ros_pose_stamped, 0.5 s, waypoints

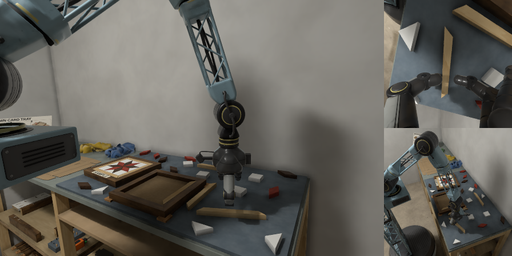R 461 -404 72, 5 1 -100, 98 19 5, 24, tips 0 -25 158, 30 125 157, 0 22 160, -30 125 157. Base. Camera -181 -535 420, 92 36 -17, 36 -93 -4
pose: {position: {x: 0.4607, y: -0.4043, z: 0.0723}, orientation: {x: 0.638, y: 0.770, z: 0.018, w: 0.014}}
gripper: {position: 0.0236}
thumb: {thumb_x: 0.0000, thumb_y: -0.0246, thumb_z: 0.1578}
index: {index_x: 0.0303, index_y: 0.1249, index_z: 0.1566}
middle: {middle_x: 0.0000, middle_y: 0.0223, middle_z: 0.1601}
ring: {ring_x: -0.0303, ring_y: 0.1249, ring_z: 0.1567}
base: {forward: 0.0000, left: 0.0000, turn_left: 0.000}

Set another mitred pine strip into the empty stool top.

pose: {position: {x: 0.4596, y: -0.4052, z: 0.0368}, orientation: {x: 0.644, y: 0.765, z: 0.024, w: 0.019}}
gripper: {position: 0.0234}
thumb: {thumb_x: 0.0000, thumb_y: -0.0231, thumb_z: 0.1578}
index: {index_x: 0.0303, index_y: 0.1244, index_z: 0.1569}
middle: {middle_x: 0.0000, middle_y: 0.0214, middle_z: 0.1601}
ring: {ring_x: -0.0303, ring_y: 0.1244, ring_z: 0.1569}
base: {forward: 0.0002, left: 0.0000, turn_left: 0.000}
